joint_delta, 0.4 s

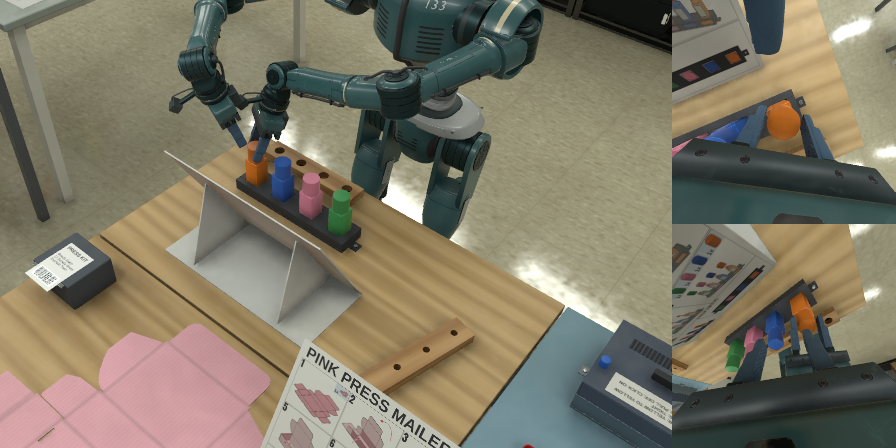R joints 89 33 -90 72 -73 98 65, 502 -179 1068, -31 15 -94, -42 -91 -1, 51. L joints 84 -14 -104 74 -111 66 -120, 429 -195 971, 29 -18 -94, -57 -82 -2, 48. Torso joints 499. Base. Camera 1377 774 2050, -57 -43 -70, -63 77 4

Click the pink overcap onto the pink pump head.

L509502507506507507500503 B500500500
